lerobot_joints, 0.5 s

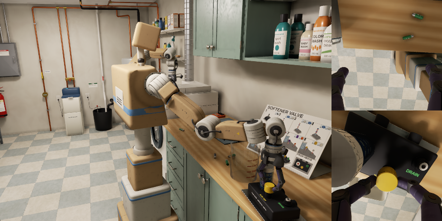R joints 35 41 52 54 -21 -107 40, 293 -711 105, 0 1 -100, 13 -99 -1, 30, tips 0 -23 146, 0 23 146. L joints 132 48 -122 106 -84 26 -129, 365 368 275, 0 0 -100, 0 -100 0, 126, tips 0 75 146, 0 -74 147. Torso joints 618. Base. Camera -390 -1352 642, 36 90 -26, 92 -38 -2
{"right_j1.pos": 34.6, "right_j2.pos": 41.4, "right_j3.pos": 51.9, "right_j4.pos": 54.5, "right_j5.pos": -20.8, "right_j6.pos": -107.3, "right_j7.pos": 40.5, "right_grip.pos": 24, "right_thumb_x.pos": 0.0, "right_thumb_y.pos": -23.3, "right_thumb_z.pos": 145.8, "right_index_x.pos": 0.0, "right_index_y.pos": 23.1, "right_index_z.pos": 146.1, "left_j1.pos": 132.1, "left_j2.pos": 48.5, "left_j3.pos": -122.0, "left_j4.pos": 106.1, "left_j5.pos": -84.0, "left_j6.pos": 25.6, "left_j7.pos": -128.7, "left_grip.pos": 100, "left_thumb_x.pos": 0.0, "left_thumb_y.pos": 74.6, "left_thumb_z.pos": 146.0, "left_index_x.pos": 0.0, "left_index_y.pos": -74.0, "left_index_z.pos": 146.6, "t1.pos": 618.2, "forward.pos": 0.0, "left.pos": 0.0, "turn_left.pos": 0.0}

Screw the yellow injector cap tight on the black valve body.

{"right_j1.pos": 36.1, "right_j2.pos": 42.6, "right_j3.pos": 55.1, "right_j4.pos": 51.2, "right_j5.pos": -34.6, "right_j6.pos": -107.0, "right_j7.pos": 19.2, "right_grip.pos": 31, "right_thumb_x.pos": 0.0, "right_thumb_y.pos": -28.5, "right_thumb_z.pos": 146.2, "right_index_x.pos": 0.0, "right_index_y.pos": 27.1, "right_index_z.pos": 146.4, "left_j1.pos": 132.1, "left_j2.pos": 48.5, "left_j3.pos": -121.9, "left_j4.pos": 106.2, "left_j5.pos": -84.0, "left_j6.pos": 25.6, "left_j7.pos": -128.6, "left_grip.pos": 100, "left_thumb_x.pos": 0.0, "left_thumb_y.pos": 74.6, "left_thumb_z.pos": 146.0, "left_index_x.pos": 0.0, "left_index_y.pos": -74.0, "left_index_z.pos": 146.6, "t1.pos": 618.2, "forward.pos": 0.0, "left.pos": -0.1, "turn_left.pos": 0.0}
